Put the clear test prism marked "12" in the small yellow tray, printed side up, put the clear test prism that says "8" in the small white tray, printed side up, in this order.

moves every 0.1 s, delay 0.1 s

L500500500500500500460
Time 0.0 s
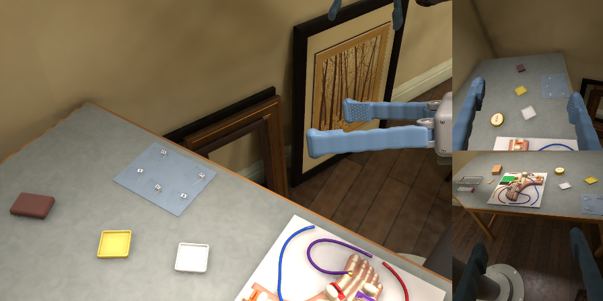C545 R576617464475556421404498529124e647636546 L531591353417538540552532579124e632594263

L497506504500498498460
L492514511499495496460
L485527521498490492460
L478537530498485490460
L474544536498482488470
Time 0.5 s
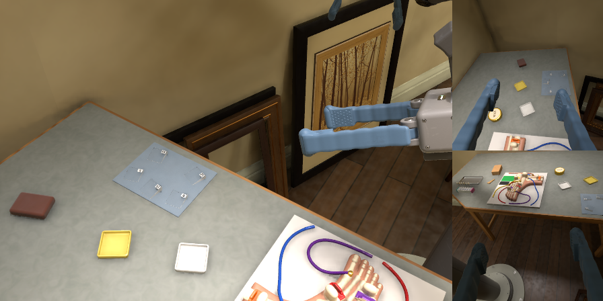C545 R576617464475556421404498529124e647636546 L528597357417544534549530582084e625598267

L473546539499480489500
L472546540499479490500
L473546540500478491500
L472547540501477492500
L472546540501476494500
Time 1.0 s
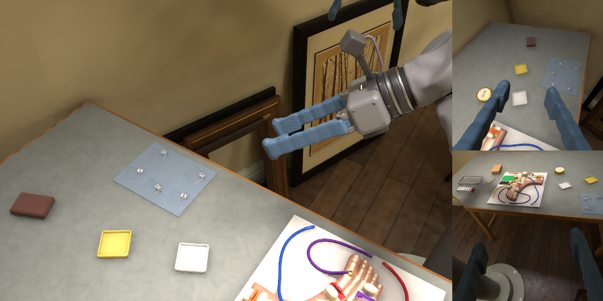C545 R576617464475556421404498529124e647636546 L516617373418557509527524593054e594610290

L472547540502476495500
L472547540503476497500e473527575
L473547539504477499500
L473548539504477501500
L473548539505478504500
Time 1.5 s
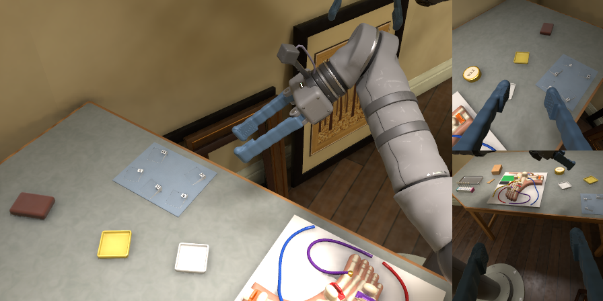C545 R576617464475556421404498529124e647636546 L504636390423562484495519598054e579621322

L473549539505478505500
L473549538505479507500
L473549537505481509500
L474550537505483510500
L475551536505485511500
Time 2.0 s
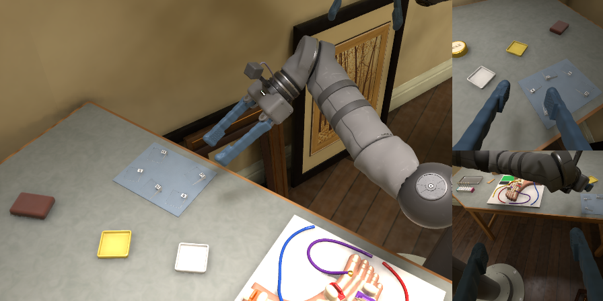C545 R576617464475556421404498529124e647636546 L494655405427559466466512593054e577627352

L478545531505488511500
L483536524504491510500
L489523515
L494512508
L497505502501500501500
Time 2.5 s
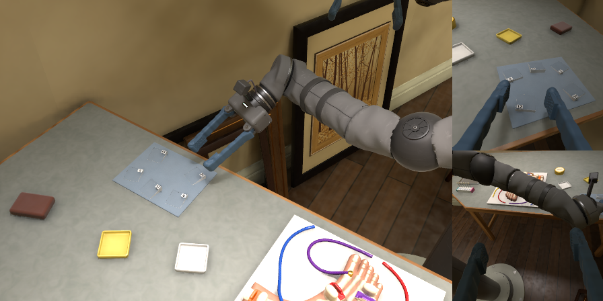C545 R576617464475556421404498529124e647636546 L485672418426550455449501586054e581625379

hold
hold
hold
L497509498
L495516497500499500500
L495522496
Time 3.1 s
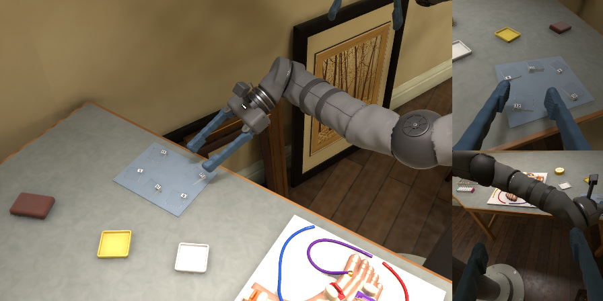C545 R576617464475556421404498529124e647636546 L485674418426550456449500586054e581624380

L496521498500499500500
L498518498
L499513500
L500508500
hold
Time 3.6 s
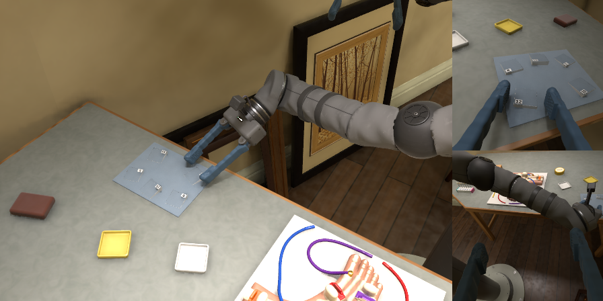C545 R576617464475556421404498529124e647636546 L483681417426550454447500585054e584624386

hold
hold
L500500500500500500460
L500500500500500500460
L500500500500500500460
hold
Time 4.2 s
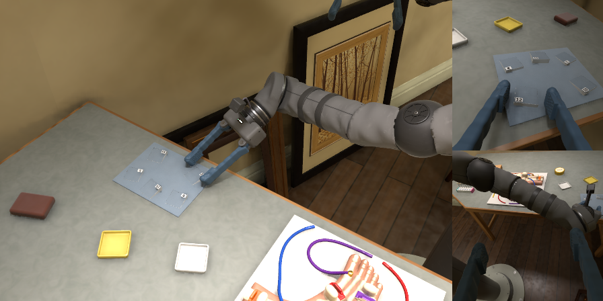C545 R576617464475556421404498529124e647636546 L483683417426550454448500585054e584625387

L500500500500500500460
L500500500500500500490
L500500500500500500490
L500500500500500500490
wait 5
L498489497
L494478492
L483470480501505499500
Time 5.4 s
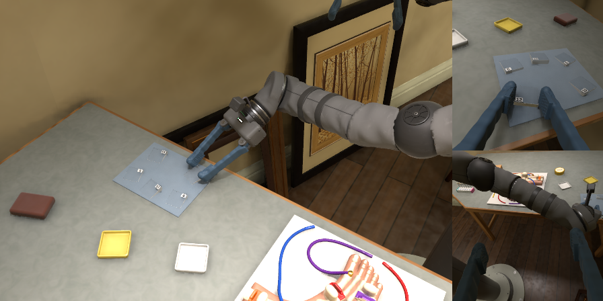C545 R576617465475556421404498529124e647636546 L483681417426550455448500585035e584625386

L472470467501510497500e475491437
L464475456501515496500e475487426
L460483452501517496500e479483428
L459490451502518496500
L458494450502518496500
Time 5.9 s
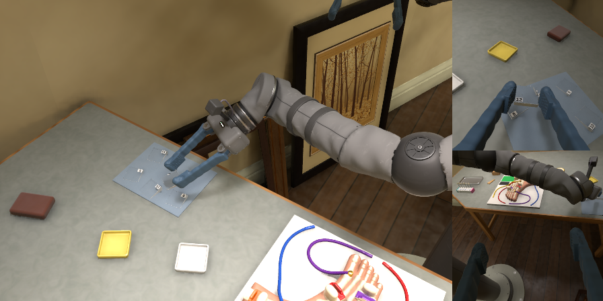C545 R576617465475556421404498529124e647636546 L470671402422554468462501593035e575621363

L458498449502518495500
L458501450502518495500
L458504450502518495500
L460508452502517496500
L467511461502515497500
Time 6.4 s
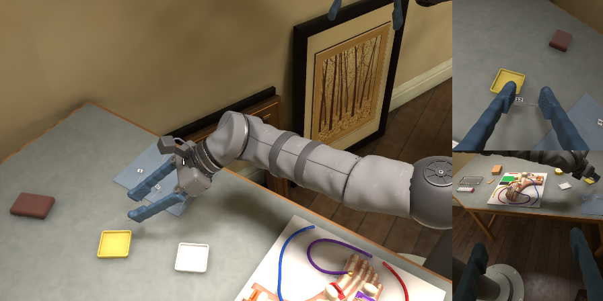C545 R576617464475556421404498529124e647636546 L454671383421560487485501599035e571613343

L477513472501511498500
L487510485
L494505494500503500500
L498502498
hold
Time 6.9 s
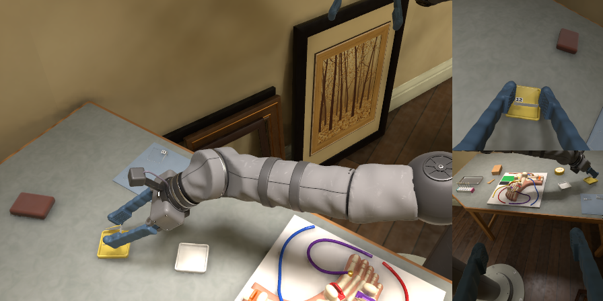C545 R576617464475556421404498529124e647636546 L444675371422562500499500600035e571612343

hold
hold
L500509500
L500517501
L501519501
L501515501
